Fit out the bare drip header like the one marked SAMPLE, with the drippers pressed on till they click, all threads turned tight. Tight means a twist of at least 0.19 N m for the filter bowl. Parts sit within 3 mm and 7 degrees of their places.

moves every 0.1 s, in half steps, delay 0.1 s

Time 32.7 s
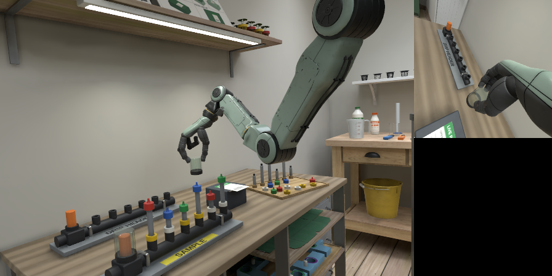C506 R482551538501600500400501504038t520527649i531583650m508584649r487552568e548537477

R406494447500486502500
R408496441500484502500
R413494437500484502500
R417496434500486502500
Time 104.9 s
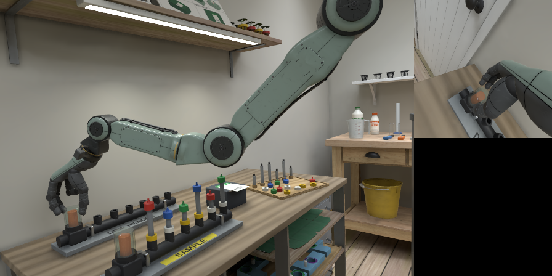C506 R396570461500600501404500527056t520519648i531594650m508594650r487548579e509528438

R500502500
hold
hold
R500498500500502500500t500503500i500498500m500497499
Rt500505500i500496500m500494499
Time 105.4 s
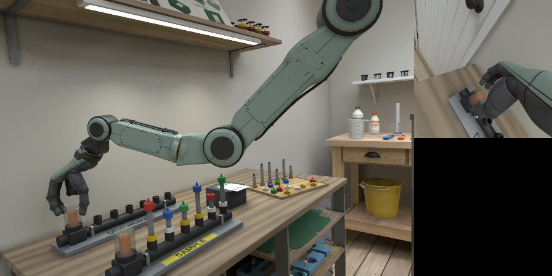C506 R396571461500600501404500527056t520519648i531594650m508594650r487548579e509529438

Ri500495500m500495500
R500500500500498500500t500504500i500496500m500496500
Rt500503500i500496500m500496500
R500500502500504500500t500503500i500496500m500495500
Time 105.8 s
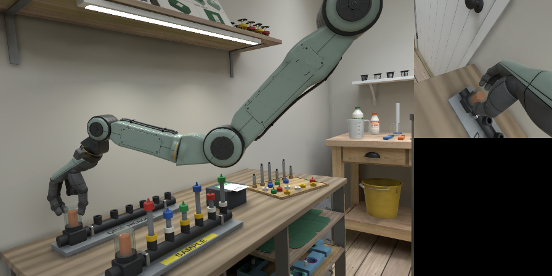C506 R396571461500600501404500527046t520523648i531589650m508588650r487548579e509529438

R500500500500528500500t499498500i500496500m500496500
R500500500500552500500i500496500m500496500
R500500500500554500500i500496500m501500500
R500500500500532500500t500502500i500501500m500499500
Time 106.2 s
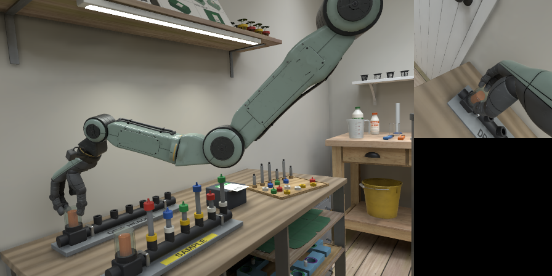C506 R396571461500600500411500547043t519523649i531584650m508584650r487548579e508528435

Rt501510499i499498500m500496499r500501498
Rt501517497i499495498m499492497r500500496
Rt501519496i499492498m499490497
R500498500500506500500r500500497
